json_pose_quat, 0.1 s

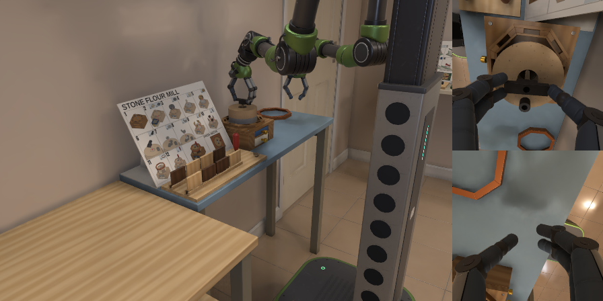R 435 -357 962, 0 0 -100, -93 -38 0, 26, tips 0 -22 146, 12 20 147, -12 21 147. L 525 -57 1005, -2 0 -100, 100 2 -2, 53, tips 0 35 145, 12 -35 147, -12 -36 147. Base. Camera -346 1155 1387, 58 -72 -38, -79 -61 -3
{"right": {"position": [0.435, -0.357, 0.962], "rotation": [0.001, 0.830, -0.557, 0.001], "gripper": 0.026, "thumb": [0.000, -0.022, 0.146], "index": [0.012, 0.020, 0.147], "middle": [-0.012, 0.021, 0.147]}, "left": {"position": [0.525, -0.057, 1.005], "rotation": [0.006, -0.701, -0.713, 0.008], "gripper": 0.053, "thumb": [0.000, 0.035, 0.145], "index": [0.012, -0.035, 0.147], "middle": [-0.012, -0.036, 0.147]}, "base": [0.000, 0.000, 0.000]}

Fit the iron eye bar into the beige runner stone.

{"right": {"position": [0.435, -0.358, 0.962], "thumb": [0.000, -0.023, 0.145], "index": [0.012, 0.021, 0.147], "middle": [-0.012, 0.022, 0.147]}, "left": {"position": [0.526, -0.057, 0.992], "rotation": [0.007, -0.704, -0.710, 0.008], "gripper": 0.038, "thumb": [0.000, 0.018, 0.142], "index": [0.012, -0.021, 0.144], "middle": [-0.012, -0.021, 0.144]}}
